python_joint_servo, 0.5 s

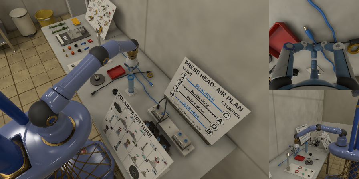R joints -15 72 8 49 -3 56 87, 658 218 34, 1 9 -100, 37 -93 -8, 2, tips 0 -10 132, 8 4 131, -7 4 131. Torso joints 594. Base. Camera 154 -491 982, 35 47 -81, 80 -60 0
arm.servo_j([-0.261, 1.264, 0.138, 0.861, -0.059, 0.981, 1.525])
arm.gripper.move(0.002)
arm.move_thumb(0.000, -0.010, 0.132)
arm.move_index(0.008, 0.004, 0.131)
arm.move_middle(-0.007, 0.004, 0.131)
torso.move(0.594)
base.move(0.000, 0.000, 0.000)

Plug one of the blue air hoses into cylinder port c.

arm.servo_j([-0.261, 1.249, 0.137, 0.872, -0.057, 0.985, 1.525])
arm.gripper.move(0.004)
arm.move_thumb(0.000, -0.010, 0.133)
arm.move_index(0.009, 0.005, 0.132)
arm.move_middle(-0.008, 0.005, 0.132)
